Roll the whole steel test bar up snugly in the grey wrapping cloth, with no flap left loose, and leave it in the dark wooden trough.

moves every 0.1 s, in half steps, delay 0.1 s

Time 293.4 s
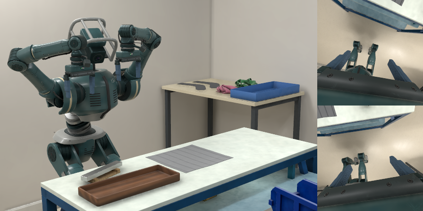C512 R418588725500600500431500428110e349553748 L464582783500600500431500428110e490541852

hold
B503499499
B512496498
B524492495
B535488493
B544485491
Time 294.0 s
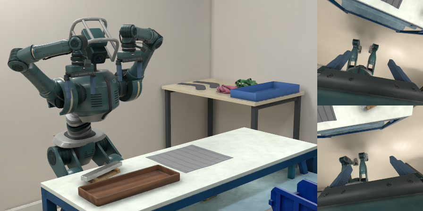C512 R420588718500600500430500428110e350553744 L467582776500600500430500428110e492541847

B551483489
B556481488
B559480488
B560480488
B558480488
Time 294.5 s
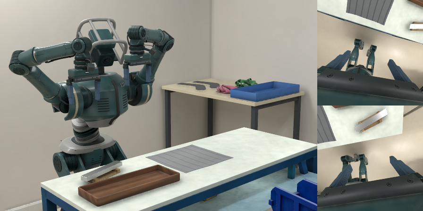C512 R428588689500600500427500432110e360553719 L478582745500600500427500431110e505541817

B553482489
B545484491
B537487492
B527491494
B516495497
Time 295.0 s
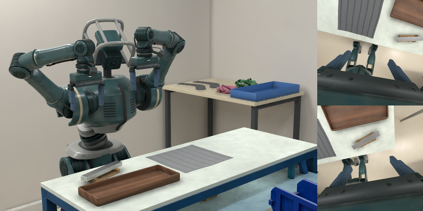C512 R434588664500600500425500434110e368553695 L486582717500600500425500434110e517541786

hold
hold
hold
hold
hold
